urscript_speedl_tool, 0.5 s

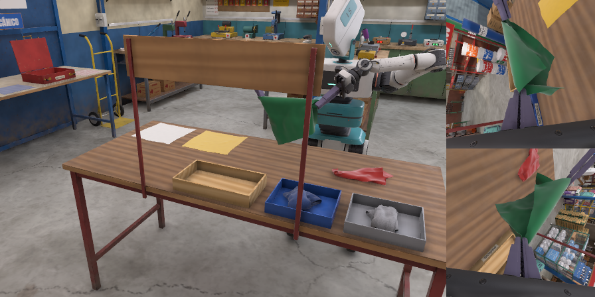R 174 403 1570, 26 68 -69, 29 -74 -61, 3. L 410 415 1458, -77 57 -31, 31 74 59, 2. Base. Camera 1523, 0 39 92, 100 0 0

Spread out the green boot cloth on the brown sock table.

speedl(in_tool([0.002, -0.016, 0.013, -0.01, 0.05, 0.16]), a=5) # right
rq_move(245) # right
speedl(in_tool([-0.001, 0.002, -0.001, 0.02, -0.13, -0.21]), a=5) # left
rq_move(254) # left
set_base([0.000, 0.000, 0.000])
